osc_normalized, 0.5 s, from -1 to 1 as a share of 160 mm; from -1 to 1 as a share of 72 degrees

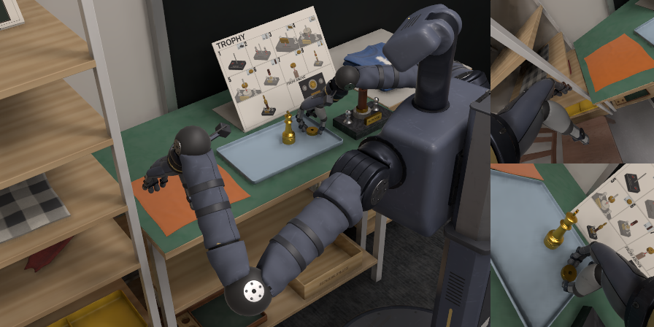R 550 -196 800, 0 0 -100, 96 29 0, 36, tips 15 21 125, 23 72 125, 7 73 125, -10 41 66, -21 39 59. L 407 454 1009, 0 0 -100, -100 0 0, 96, tips 15 12 123, 21 -106 124, 4 -106 125, -13 -107 122, -28 -104 102. Base. Camera -546 1112 1918, 59 -55 -59, -71 -70 -6

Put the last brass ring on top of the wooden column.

[0.000, 0.000, 0.000, 0.000, 0.000, 0.000, 0.66, 0.006, 0.095, -0.020, -0.005, -0.042, -0.004, -0.003, -0.043, -0.011, 0.000, 0.000, -0.015, -0.002, 0.001, -0.012, 0.000, 0.000, 0.000, 0.000, 0.000, 0.000, -1.00, 0.000, 0.000, 0.000, 0.000, 0.000, 0.000, 0.000, 0.000, 0.000, 0.000, 0.000, 0.000, 0.000, 0.000, 0.000, 0.000, 0.000, 0.000]
